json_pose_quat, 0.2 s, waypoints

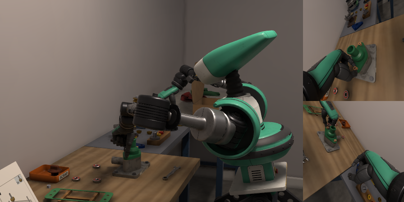R 421 -245 185, -1 2 -100, 86 51 0, 14, tips 15 26 124, 16 67 125, 7 43 74, -10 40 66, -21 39 60. L 487 58 88, 1 0 -100, -57 82 -1, 3, tips 12 -34 124, 16 -59 125, 7 -44 67, -9 -41 59, -21 -40 53. Base. Camera -103 1554 575, 31 -94 -17, -95 -31 1
{"right": {"position": [0.421, -0.245, 0.185], "rotation": [0.009, -0.495, -0.869, -0.006], "gripper": 0.014, "thumb": [0.015, 0.026, 0.124], "index": [0.016, 0.067, 0.125], "middle": [0.007, 0.043, 0.074], "ring": [-0.010, 0.040, 0.066], "little": [-0.021, 0.039, 0.060]}, "left": {"position": [0.487, 0.058, 0.088], "rotation": [0.007, -0.301, 0.954, -0.002], "gripper": 0.003, "thumb": [0.012, -0.034, 0.124], "index": [0.016, -0.059, 0.125], "middle": [0.007, -0.044, 0.067], "ring": [-0.009, -0.041, 0.059], "little": [-0.021, -0.040, 0.053]}, "base": [0.000, 0.000, 0.000]}

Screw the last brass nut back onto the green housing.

{"right": {"position": [0.421, -0.246, 0.185], "thumb": [0.014, 0.026, 0.124], "index": [0.015, 0.067, 0.125], "little": [-0.021, 0.040, 0.060]}, "left": {"position": [0.486, 0.059, 0.088], "rotation": [0.007, -0.443, 0.897, -0.001], "thumb": [0.013, -0.033, 0.123], "index": [0.016, -0.059, 0.124], "ring": [-0.010, -0.041, 0.059], "little": [-0.021, -0.040, 0.054]}}
